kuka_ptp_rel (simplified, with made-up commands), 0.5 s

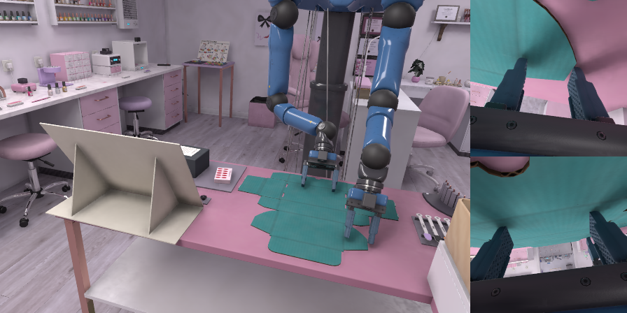R joints -46 -5 95 -39 -59 58, 468 15 21, 75 -1 -66, 1 100 0, 93. L joints -7 35 46 1 -49 7, 734 136 20, 52 -7 -85, 2 100 -8, 51. Torso joints 708. Base. Camera 1532 0 546, -89 -24 -39, -28 96 4

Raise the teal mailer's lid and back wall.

R: PTP_REL {A1 -0.05, A2 -0.04, A3 0.07, A4 -0.04, A5 -0.04, A6 0.04}
L: PTP_REL {A1 -0.14, A2 -0.38, A3 1.27, A4 -0.12, A5 -0.85, A6 0.21}
L: GRIP(49.9)
SET_base({forward 0.0, left 0.1, turn_left -0.01})
